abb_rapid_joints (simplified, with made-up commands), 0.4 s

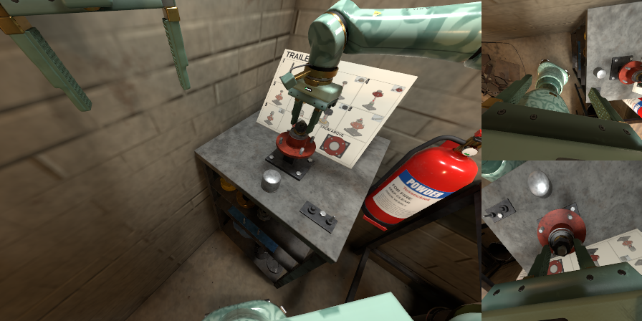R joints 131 44 -116 94 -100 102 -105, 533 -256 162, 0 1 -100, 89 46 0, 44. L joints 147 25 -96 96 -90 122 -132, 406 82 344, 2 -1 -100, 30 -95 1, 110. Torso joints 257. Base. Camera 179 -14 431, 67 -12 -73, -17 -98 0
T_ROB_R: MoveAbsJ [131.2,43.5,-116.0,93.5,-100.2,101.8,-105.0], v10, fine, tool0;
T_ROB_R: g_MoveTo 44.2;
T_ROB_L: MoveAbsJ [147.1,24.5,-95.9,95.5,-90.0,122.2,-132.2], v10, fine, tool0;
T_ROB_L: g_MoveTo 110.0;
Set_torso [257.2];
Set_base [0.0,0.0,0.0];

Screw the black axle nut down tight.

T_ROB_R: MoveAbsJ [131.4,43.5,-116.1,93.8,-100.4,102.0,-104.7], v10, fine, tool0;
T_ROB_R: g_MoveTo 4.2;
